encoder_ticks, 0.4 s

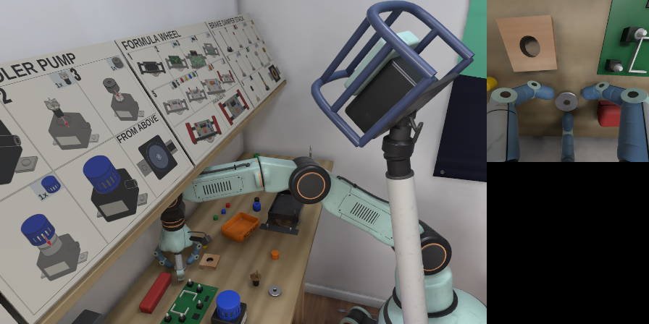R joints -45 40 48 -10 83 -39, 478 436 -1, -1 0 -100, 10 99 0, 46, tips 0 -31 132, 26 16 132, -27 16 132. Torso joints 27. Base. Camera -172 880 691, 60 -67 -43, -76 -65 -4
1533,2499,2591,1939,2991,1610,46,0,-31,132,26,16,132,-27,16,132,27,0,0,2048

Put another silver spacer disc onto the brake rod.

1533,2498,2597,1937,2985,1611,30,0,-25,131,18,10,129,-18,11,129,26,0,0,2048
